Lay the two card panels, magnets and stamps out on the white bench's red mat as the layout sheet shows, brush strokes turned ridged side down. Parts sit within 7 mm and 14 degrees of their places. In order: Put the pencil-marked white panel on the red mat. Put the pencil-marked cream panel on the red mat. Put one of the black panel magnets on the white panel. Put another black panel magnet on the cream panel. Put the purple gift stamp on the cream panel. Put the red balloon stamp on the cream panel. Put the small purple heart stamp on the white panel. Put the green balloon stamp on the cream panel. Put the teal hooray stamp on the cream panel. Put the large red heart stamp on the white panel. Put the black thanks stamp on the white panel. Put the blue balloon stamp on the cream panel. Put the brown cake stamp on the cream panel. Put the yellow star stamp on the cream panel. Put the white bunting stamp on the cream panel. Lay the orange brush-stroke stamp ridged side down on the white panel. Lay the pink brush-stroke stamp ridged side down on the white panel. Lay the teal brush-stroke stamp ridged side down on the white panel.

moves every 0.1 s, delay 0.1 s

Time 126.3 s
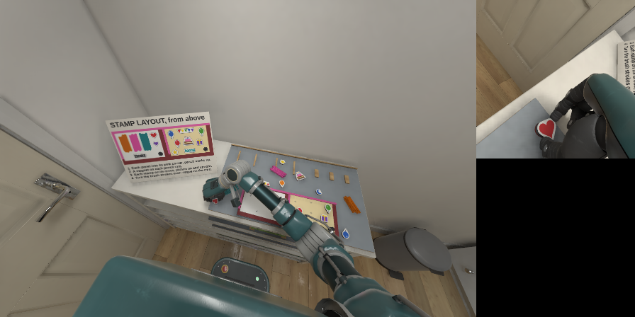C554 R475667317500600502401501489011t515529624i515566625m506544569r490540561l479540555e558626265 E514554

Rm500500497r500500497l500500498
R500499499
R500497499m500500497r500501497l500501498
R500494499
R500487499t501507499i501491498m500501497l500501498
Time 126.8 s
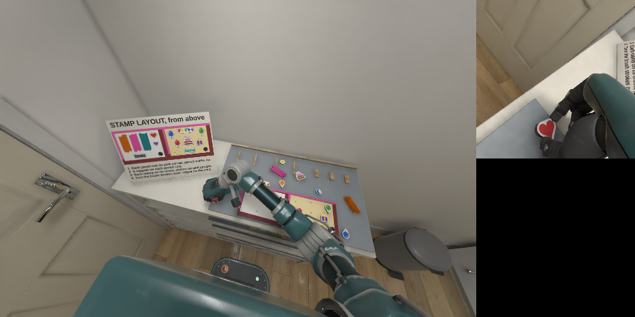C554 R475666316501600502401501489010t515529624i515565625m506544565r490540557l479541552e558626265 E514554

R499482499
R499486499t501508498r500501499l500501499
hold
hold
Ri501493498r499502499
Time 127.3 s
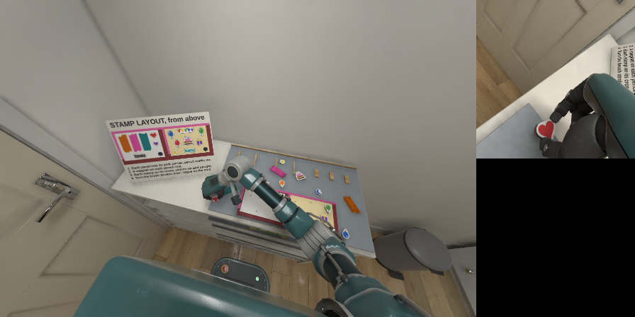C554 R476661316501600502401501489011t515528624i515564625m506545563r490541556l478542551e559625266 E514554

R500498499500501500500
R504490500500507500500
R511483500500514500500
R519483500500523500500
R526487501500530500500
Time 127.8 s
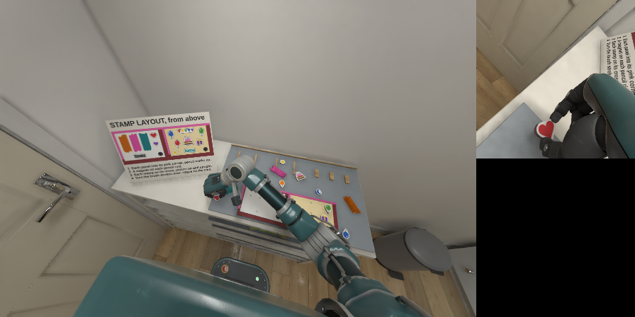C554 R480656317500600502400500508011t515528624i515564625m506545563r490543556l478542551e563626262 E514554

R530492501500534500500
R531495501500535500500e511511464
R531497501500536500500
R530498501500537499500
R530499501500537499500
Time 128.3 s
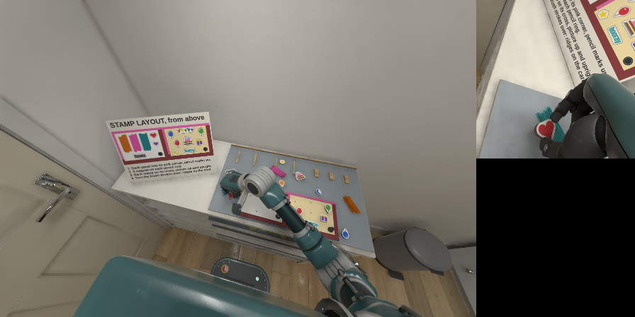C554 R496653318500600501425499566011t515528624i515564625m506545563r490543556l478542551e568632244 E514554

R530500501500536499500
R531500501500536500500
R531500501500536499500
R531500501500537499500
R530500502500537499500
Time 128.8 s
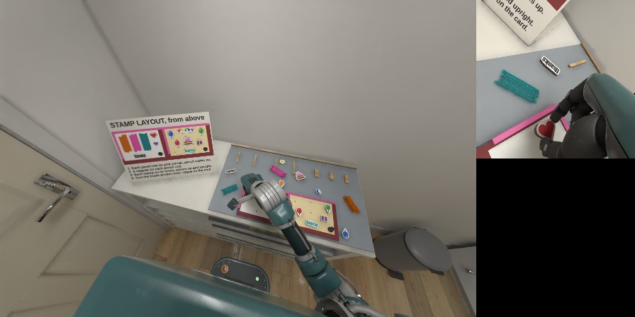C554 R513653319499600501482498598011t515528624i515564625m506545563r490543556l478542551e562636230 E514554

R530501501500536499500e484505489
R530501501500536499500e493502498
R531502501500537499500e500500506
R530502502499537499500e494501508
R530503501499536499500e484502507
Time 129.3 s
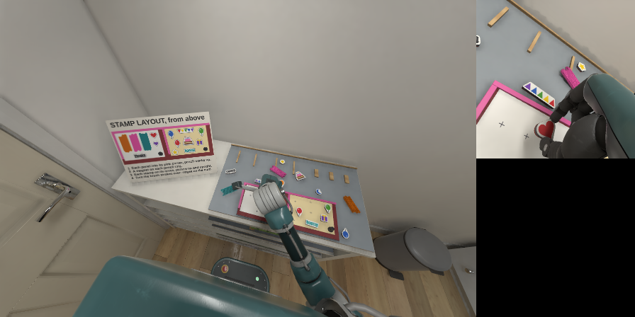C554 R532653320499600502552499586011t515528624i515564625m506545563r490543556l478542551e558637228 E514554

R529503501499536499500e478503506
R529506500500536499500e478503507
R527509501500533500500e480502509
R521516501499527500500e484501507
R515520501499519499500
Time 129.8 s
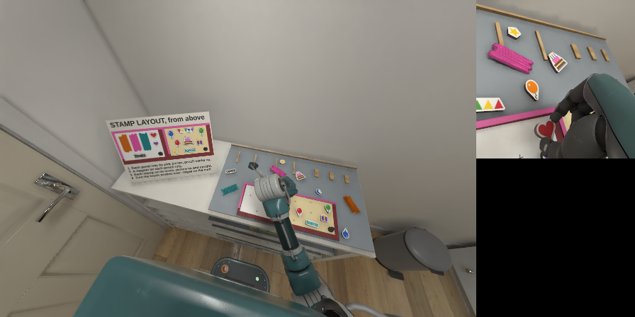C554 R545657320499600502588500547011t515528624i515564625m506545563r490543556l478542551e548638231 E514554

R507519500499510499500
R502516499
R498511499
R498507499
hold
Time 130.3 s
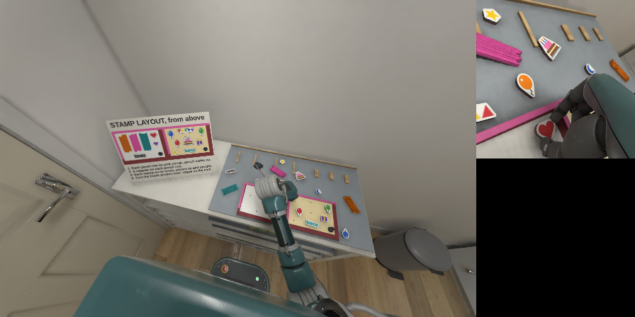C554 R547665320500600501592500539011t515528624i515564625m506545563r490543556l478542551e546638231 E514554

R499500500501500500500
hold
R499500499
Rt501506499i501495499
Rt500502500i500498500
Rt500499500i500501500
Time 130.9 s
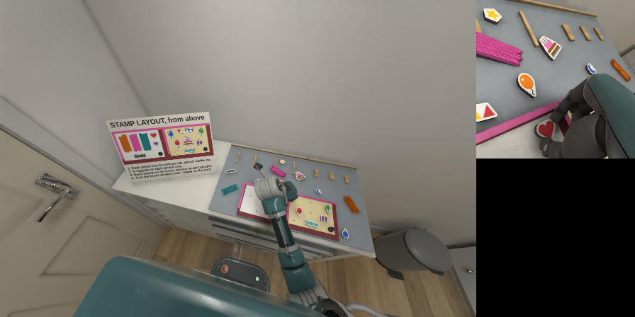C554 R547665320500600502592499539011t515528624i515565625m506545563r490543556l478542551e546638230 E514554

Rt500499500i500501500
Rt500498500i500502500
Rt500498500i500502500
Rt500496500i500504500
Ri500505500
hold
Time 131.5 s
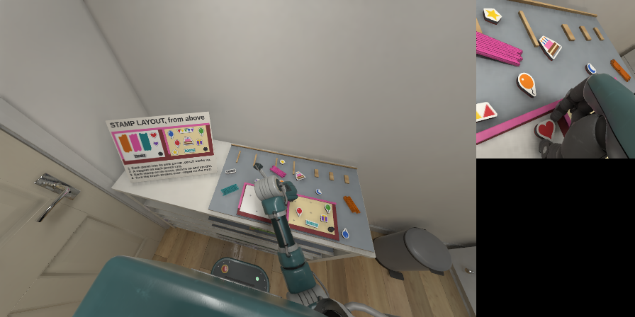C554 R547665320500600502592499539017t515525624i515568625m506545563r490543556l478542551e546638230 E514554

Rt500498500i500503500
hold
R499497500
R499494500
R498489500i500499500m500499503r500498502l500499502
R497485500500499500500m500500506r500499504l501498503
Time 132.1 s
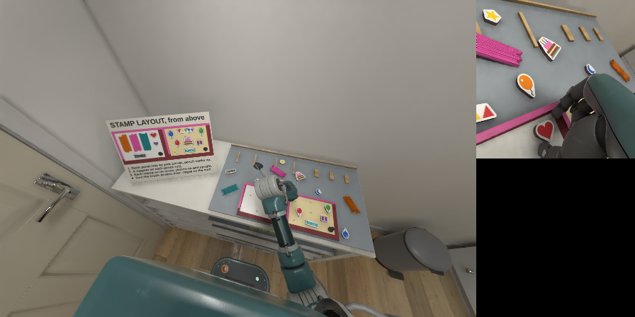C554 R547663320500600502592499539021t515522624i515572625m506544563r490543556l478542551e546638231 E514554

R489482505500493500500m500500506r501497505l501498506
R478481513500485500500m500500506r500499506l500499504
R463484522500474499500m500499505r500500504l500500502e505497519
R453489528500466499500m500500502r500501503l500500502e507496523
R447494531500461500500m500500502r500500502e506495525
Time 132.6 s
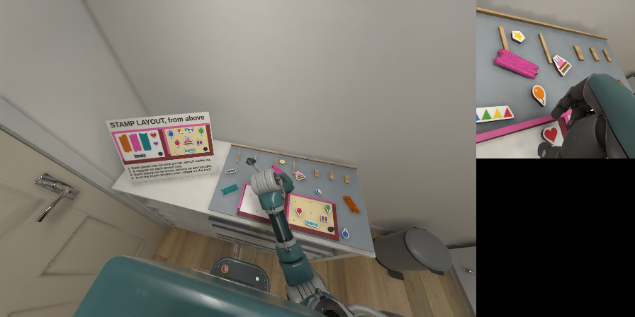C554 R536655327501600502578499563020t515522624i515571625m506543572r490540563l478540557e548637239 E514554

R443496533500460501500m500500502r500500502e512491532
R442498534501459501500l501500501e521486541
R443502534500459500500r500500501e523481545
R446507532500460500500e512481541
R448509530500462501500l500499501e500483535
